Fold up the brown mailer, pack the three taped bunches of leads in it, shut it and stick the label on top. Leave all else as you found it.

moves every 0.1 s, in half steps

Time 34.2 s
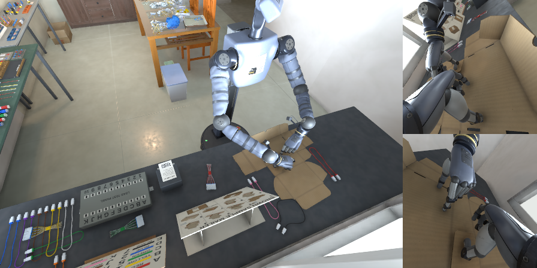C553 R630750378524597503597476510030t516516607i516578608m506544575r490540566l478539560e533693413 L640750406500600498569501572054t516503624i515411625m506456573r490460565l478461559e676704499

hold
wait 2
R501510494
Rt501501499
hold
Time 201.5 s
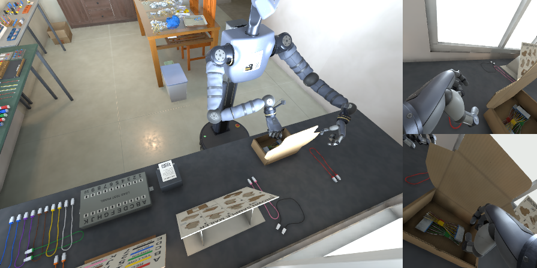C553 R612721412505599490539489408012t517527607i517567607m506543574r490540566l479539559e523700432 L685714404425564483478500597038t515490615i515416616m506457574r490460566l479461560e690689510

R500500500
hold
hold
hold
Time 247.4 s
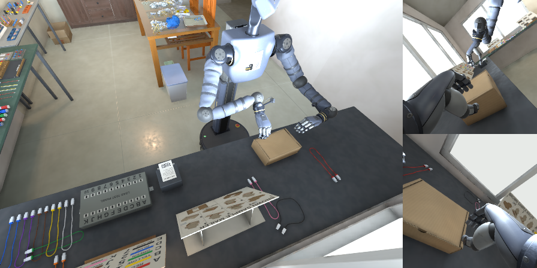C553 R595718411504597477533477409027t515525624i521567625m504567625r488568621l473570610e509690426 L659726431442577474570564533039t515480625i521426625m504426625r488425622l472423609e681703522

R411488438491506499500t501514497i500494499m500497499e399462506
R410490440491506499500t500501500i501500500m500501500e402460512
R408490444490506501500t499496501i500502500e403458520
R405492449490508501500e406454526
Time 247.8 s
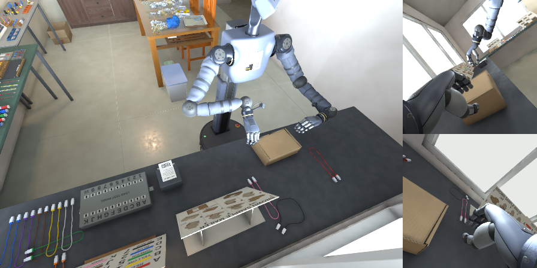C553 R575716399503595470529471409023t515529624i521566625m504567625r488568621l473570610e488682428 L659726431442577474570564533039t515480625i521426625m504426625r488425622l472423609e681703522

R402494454490508501500e409450532
R399496459488508500500e411446541
R398496464488508500500t500499500e415444545
R397498470488508500500e422442550
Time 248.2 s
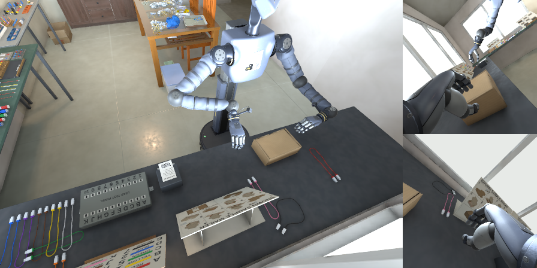C553 R554715390501593463524464410025t515527624i521567625m504568625r488568621l473570610e469670436 L659726431442577474570564533039t515480625i521426625m504426625r488425622l472423609e681703522

R394500475486510501500e428438551
R393502481486510501500
R393504488486510501500
R392506495486510501500
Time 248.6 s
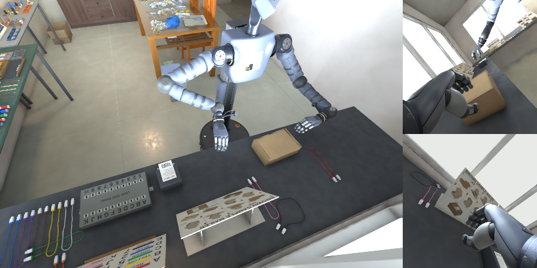C553 R531715386497588453518454413025t515527624i521567625m504568625r488568621l473570610e455656447 L659726431442577474570564533039t515480625i521426625m504426625r488425622l472423609e681703522

R391508496486510501500
R392510499486510501500
R392510502486510501500
R391508504486510501500
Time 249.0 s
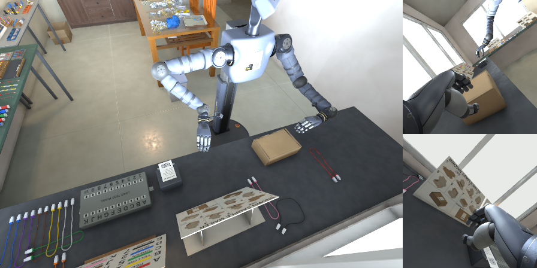C553 R507716385493583444512445417025t515527624i521567625m504568625r488568621l473570610e449642456 L659726431442577474570564533039t515480625i521426625m504426625r488425622l472423609e681703522

R391508504486512501500
R391510504484512500500
R391510504484510500500
R391510504486510501500
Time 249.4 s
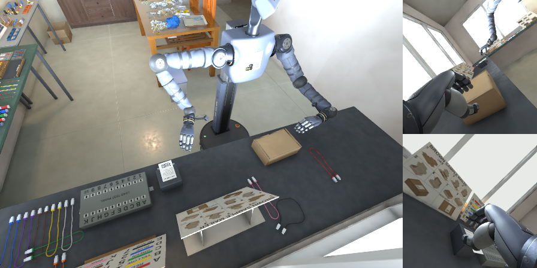C553 R484718386489576436506436423025t515527624i521567625m504568625r488568621l473570610e448634460 L659726431442577474570564533039t515480625i521426625m504426625r488425622l472423609e681703522

R392510502486512501500
R392508502486512501500
R391508504486510501500
R391510504486510501500
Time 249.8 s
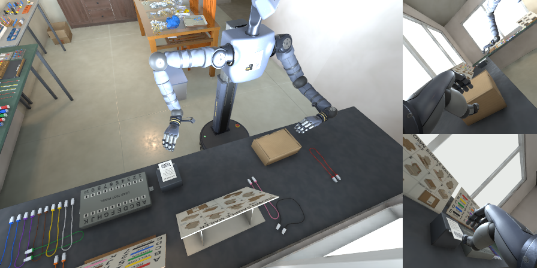C553 R460720386483569429501428430025t515527624i521567625m504568625r488568621l473570610e447632461 L659726431442577474570564533039t515480625i521426625m504426625r488425622l472423609e681703522

R398510503486510501500
R433506503490508501500
hold
R498500499500502500500
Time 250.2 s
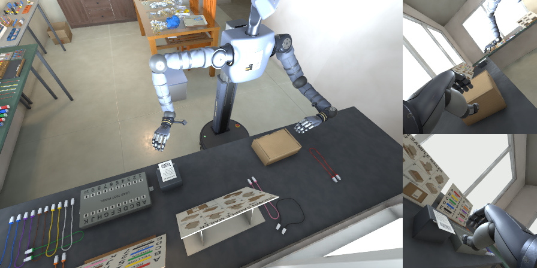C553 R449721386480564426498424435025t515527624i521567625m504568625r488568621l473570610e447634460 L659726431442577474570564533039t515480625i521426625m504426625r488425622l472423609e681703522

hold
hold
hold
hold
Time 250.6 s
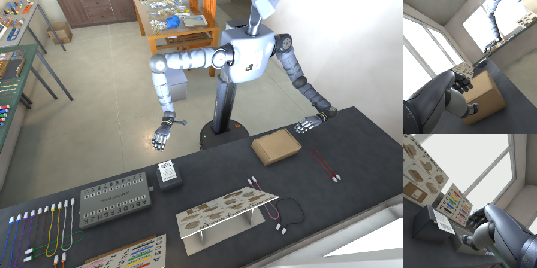C553 R449721386480565426498424435025t515527624i521567625m504568625r488568621l473570610e447634460 L659726431442577474570564533039t515480625i521426625m504426625r488425622l472423609e681703522

hold
R500498504
R498496508
R496496507
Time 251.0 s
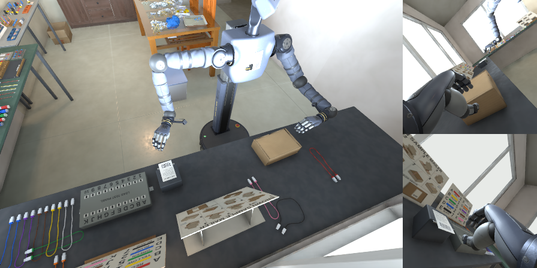C553 R449720387480565426498424434025t515527624i521567625m504568625r488568621l473570610e447633461 L659726431442577474570564533039t515480625i521426625m504426625r488425622l472423609e681703522

hold
hold
hold
R503528488487500495500
R508556475476500490500
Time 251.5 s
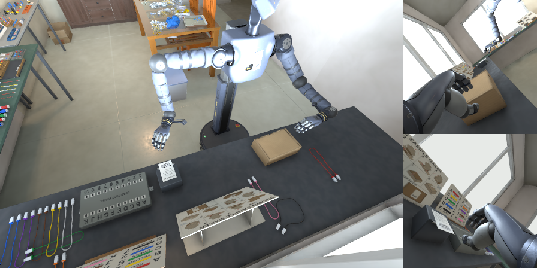C553 R448722386481562424497422437026t515527624i521567625m504568625r488568621l473570610e448637460 L659726431442577474570564533039t515480625i521426625m504426625r488425622l472423609e681703522

R513564466474500489500
R513552466477500491500
R514532469485500494500
R514514471
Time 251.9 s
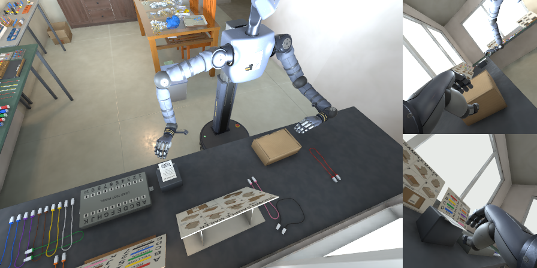C553 R451732379485551415491414450026t515527624i521567625m504568625r488568621l473570610e451656455 L659726431442577474570563533039t515480625i521426625m504426625r488425622l472423609e681703522

R512504472
R512504472
R512504472
R511504474
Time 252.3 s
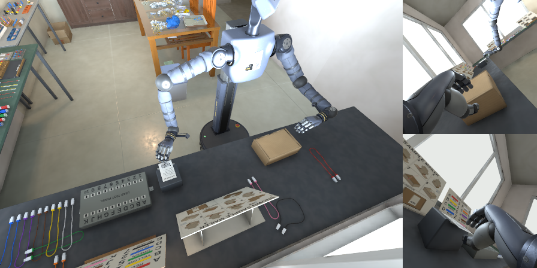C553 R454733373485550415491414451026t515527624i521567625m504568625r488568621l473570610e452659453 L659726431442577474570564533039t515480625i521426625m504426625r488425622l472423609e681703522

R507502483
hold
hold
Rt500504500i500496500m500496500r500496500l500496500
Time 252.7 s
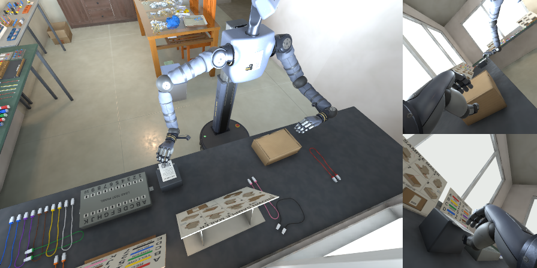C553 R455734371485550415491414451025t515527624i521567625m504568625r488568621l473570610e453660453 L659726431442577474570564533039t515480625i521426625m504426625r488425622l472423609e681703522

Rt500505500m500495500l500495500
Rt500505500i500496500m500495500r500495500l500494500
Rt500504500i500495500m500495500r500495500l500494500
Rt500504500m500495500l500494500
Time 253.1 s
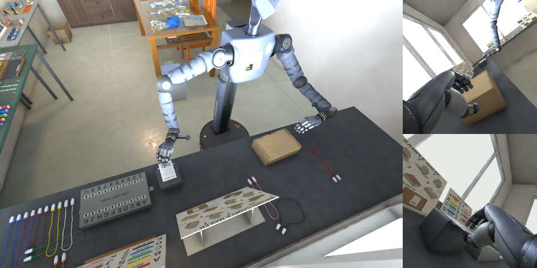C553 R455734371485550415491414450013t515532624i521561625m504561625r488561621l473562610e453659453 L659726431442577474570564533039t515480625i521426625m504426625r488425622l472423609e681703522

Rt500504500i500495500m500495500r500495500l500494500
Rt500504500i500495500m500495500r500495500l500494500
Rt500504500i500495500m500495500r500495500l500494500
Rt500505500i500495500m500495500r500495500
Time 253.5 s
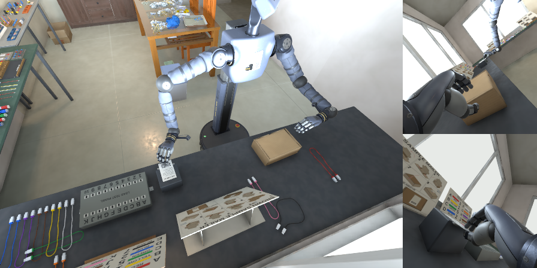C553 R455734371485550415491414450003t515537625i521555626m504555626r488556622l472554610e453659453 L659726431442577474570564533039t515480625i521426625m504426625r488425622l472423609e681703522

Rt500505500i500495500m500495500r500495500
Rt500504499i500498499m500499499r500494500l500497499
Rt501512495i500495497m500497497
Rt502520491i499491495m501495496r500497499l500498500
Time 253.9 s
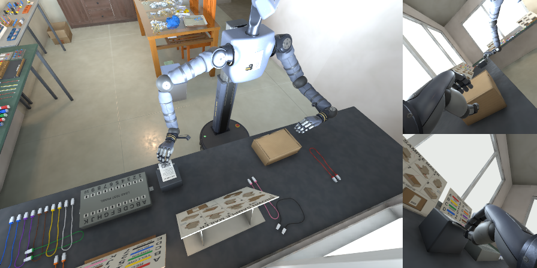C553 R455733371485550415492413451000t515538624i521553625m504554625r487552622l472551609e453659453 L659726431442577474570564533039t515480625i521426625m504426625r488425622l472423609e681703522

Rt503522491i499491496m501494497r501496498
hold
Rt502519492
hold
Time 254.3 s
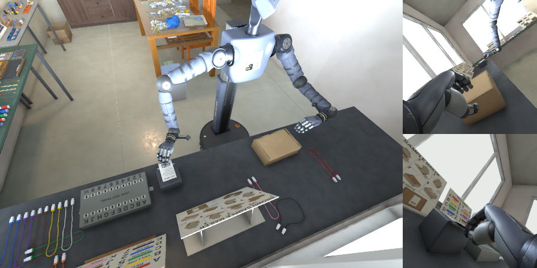C553 R455733371485550415492413451000t515540624i520552624m505554625r488552622l472551609e453660453 L659726431442577474570564533039t515480625i521426625m504426625r488425622l472423609e681703522

R500502500
hold
R500500500 L499500497502502497500t500495500i500504500m500504500r500505500l500504500
R500488500 L495496488506502485500t500494500i500505500m500505500r500506500l500505500
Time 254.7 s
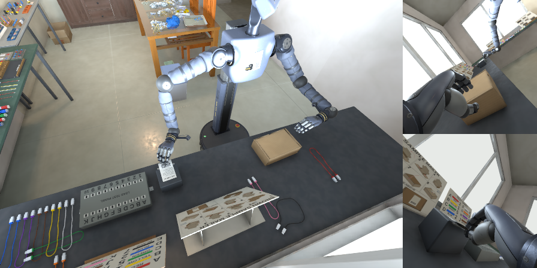C553 R455733371485550415492413451000t515541623i521553625m505553625r488552622l472551609e453660453 L659726431443579476572562533034t516478625i521428625m504428625r488428622l472425609e681703521

R501472498 L491494476511500474500i500505500r500506500l500505500
R501464498497500498500 L488492470515500467500t500499500i500501500m500500501l501505500
R499464497493500496500t502516494i500489496 L487494471516500465500t500494499i500503500m500501500
R500462496489500496500 L488494472516500465500t499498500m500503500
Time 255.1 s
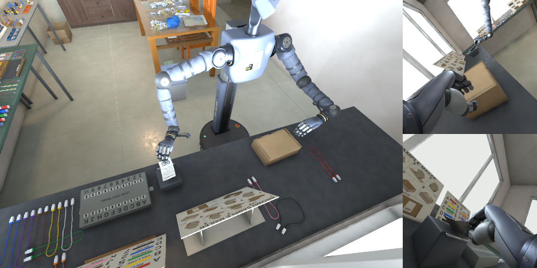C553 R455726370486548413490412453000t516543623i521553625m505552624r488549621l472551609e451655454 L657725425464592485584539538026t516472624i521432625m504431625r488432622l473431609e684698516

R500456496487500495500 L488494470513500466500t500495499m500502499
R501452498489500496500 L488494470513502466500t500501500m500502500
R501448503490500497500 L487494471515502467500
R499440518492500498500 L487494471516500465500
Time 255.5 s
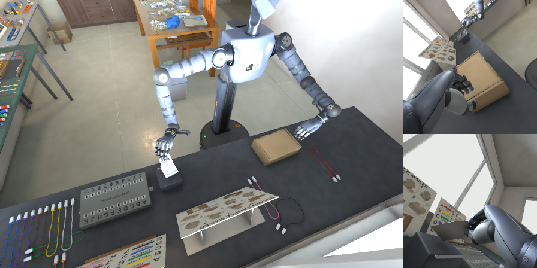C553 R455715370487541410487409461000t516543623i522553625m505553625r488548621l472551609e450650455 L656725419488599496591513540023t515472624i521434625m504433625r488432622l473431609e685693506

R506438534495498497500 L488496472515500467500
R542456536 L492496482508500479500
R582480530
R604496524
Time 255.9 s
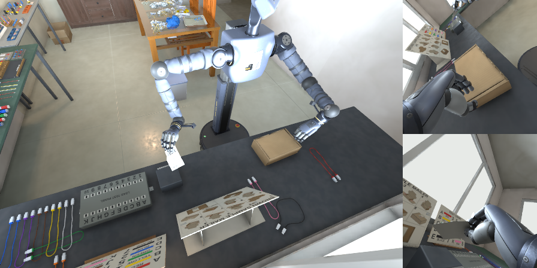C553 R466707377488540409487409462000t516543623i522553625m505553625r488548621l472551609e448642457 L655724416501600501591499540024t515472624i521434625m504433625r488432622l473431609e684689499

R608500522
R608500522
R608500522
R607502523
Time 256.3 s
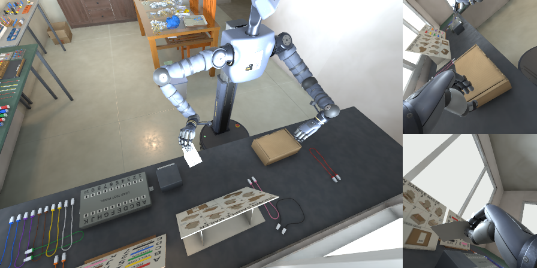C553 R489708382487540409487409462000t516543623i522553625m505553625r488548621l472551609e450650455 L655724416500600501591499540024t515472624i521434625m504433625r488432622l473431609e684689499

R605500522e522554474
R606500521e530558469
R608500522e535564467
R607502523500498500500
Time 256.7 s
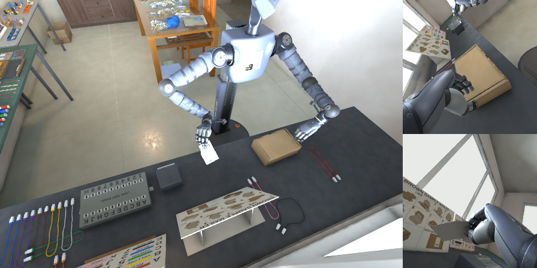C553 R512708387488540409487409462000t516543623i522553625m505553625r488548621l472551609e456663449 L655724416500600501591499540024t515472624i521434625m504433625r488432622l473431609e684689499

R607500523
R608500522
R608500522500498500500e558588492
R606500521t501515494i498488495e559596509
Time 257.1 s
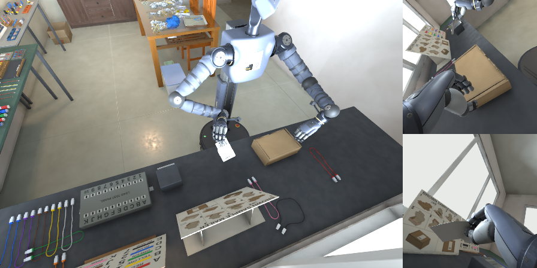C553 R535708392488540409487409462000t516543623i522553625m505553625r488548621l472551609e467680444 L655724416500600501591499540024t515472624i521434625m504433625r488432622l473431609e684689499

R604502524e566600522
R606500525e575600530
R607500523e583594537
R605500522e590578525
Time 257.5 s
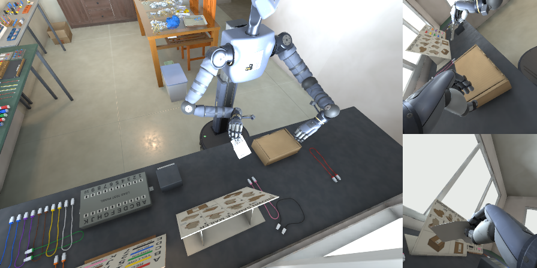C553 R558708396488540409487409461000t516542623i521553625m505553625r488548621l472551609e484701450 L655724416500600501591499540024t515472624i521434625m504433625r488432622l473431609e684689499

R605500522e596558510
R608500522e599544500
R607500523e602536500
R607500523500498500500e603530502
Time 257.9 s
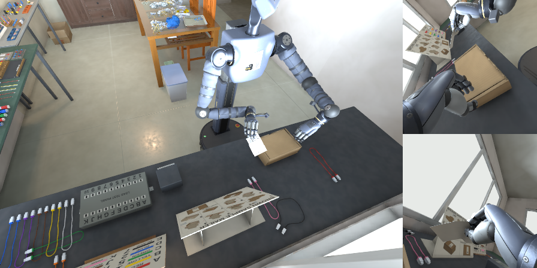C553 R581708401488540409487408462000t516542623i521553625m505553625r488548621l472551609e506712451 L655724416500600501591499540024t515472624i521434625m504433625r488432622l473431609e684689499

R607500523e603522507
R605500522500498500500e603514510
R605500522e601506513
R607502523e602500516
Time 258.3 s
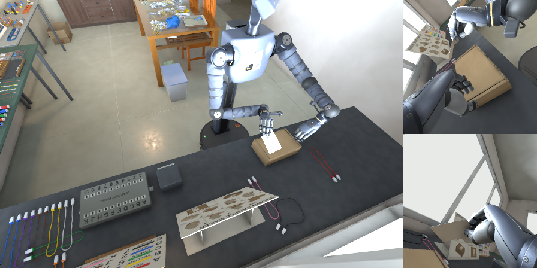C553 R603708406489539409488408462000t516542623i521553625m505553625r488548621l472551609e528715454 L655724416500600501591499540024t515472624i521434625m504433625r488432622l473431609e684689499

R606504525
R602514532500498500500e599486516
R592522533e592474505
R555518521e557480498
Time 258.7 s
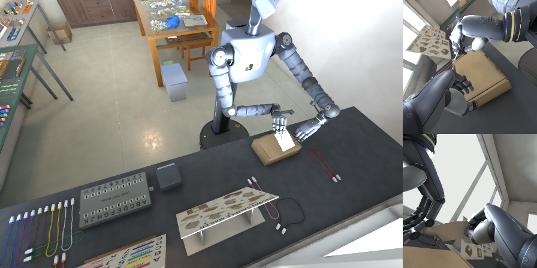C553 R624711412489539408488408463000t516542623i521553625m505553625r488548621l473551609e550712457 L655724416500600501591499540024t515472624i521434625m504433625r488432622l473431609e684689499

R518506508e518492497
hold
hold
R498500499
